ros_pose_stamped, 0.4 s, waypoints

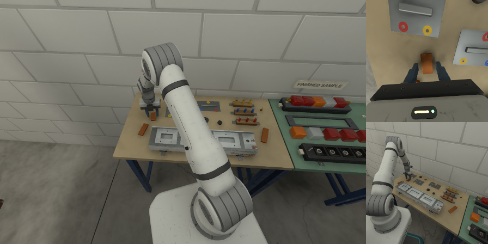R 652 141 25, -1 -1 -100, -15 -99 1, 46. Base. Head -15 52. Camera -3 130 747, 60 -17 -78, -27 -96 0
pose: {position: {x: 0.6520, y: 0.1405, z: 0.0253}, orientation: {x: 0.997, y: -0.074, z: -0.003, w: 0.003}}
gripper: {position: 0.0456}
base: {forward: 0.0000, left: 0.0000, turn_left: 0.000}
head: {pan: -0.269, tilt: 0.901}

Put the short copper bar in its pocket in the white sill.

pose: {position: {x: 0.6521, y: 0.1394, z: 0.0210}, orientation: {x: 0.997, y: -0.075, z: -0.003, w: 0.002}}
base: {forward: 0.0001, left: 0.0000, turn_left: 0.000}
head: {pan: -0.268, tilt: 0.901}
